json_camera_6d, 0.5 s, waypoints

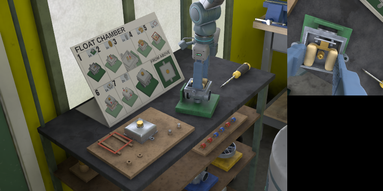R 209 -66 1301, 6 80 59, 39 -56 73, 54. Base. Camera 745, -7 -85 -52
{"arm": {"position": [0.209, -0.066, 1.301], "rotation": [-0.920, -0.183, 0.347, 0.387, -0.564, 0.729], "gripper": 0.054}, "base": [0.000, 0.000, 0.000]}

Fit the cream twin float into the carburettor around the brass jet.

{"arm": {"position": [0.210, -0.066, 1.301], "rotation": [-0.920, -0.190, 0.343, 0.388, -0.563, 0.729], "gripper": 0.064}, "base": [0.000, 0.000, 0.000]}
